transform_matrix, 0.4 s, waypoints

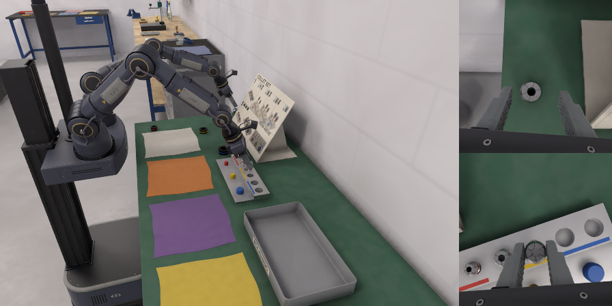R 630 -413 943, 44 -12 -89, -27 -96 0, 25. L 761 204 939, 48 -4 -88, -9 -100 0, 54. Base. Camera 264 -1370 1596, 25 82 -51, 96 -29 0
right matrix: 0.860 -0.266 0.435 0.630 -0.236 -0.964 -0.122 -0.413 0.452 0.002 -0.892 0.943; gripper: 0.025
left matrix: 0.872 -0.091 0.481 0.761 -0.082 -0.996 -0.040 0.204 0.483 -0.004 -0.876 0.939; gripper: 0.054
base: 0.000 0.000 0.000

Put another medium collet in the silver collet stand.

right matrix: 0.860 -0.266 0.435 0.632 -0.236 -0.964 -0.122 -0.412 0.452 0.002 -0.892 0.934; gripper: 0.000
left gripper: 0.055
